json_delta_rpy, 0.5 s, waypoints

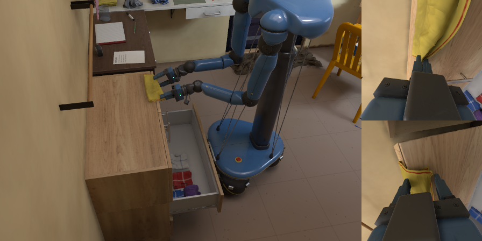R 591 -179 778, 92 0 -39, -39 0 -92, 64. L 586 9 805, 97 0 -25, -25 0 -97, 6. Base. Camera 755 1520 2124, -13 -70 -71, -98 18 1

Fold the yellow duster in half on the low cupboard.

{"right": {"position": {"x": 0.1, "y": 0.0, "z": -3.3}}, "left": {"position": {"x": 4.0, "y": -0.3, "z": -10.6}, "rotation": {"roll": 0.0, "pitch": 5.1, "yaw": 0.1}, "grip": 0.68}}
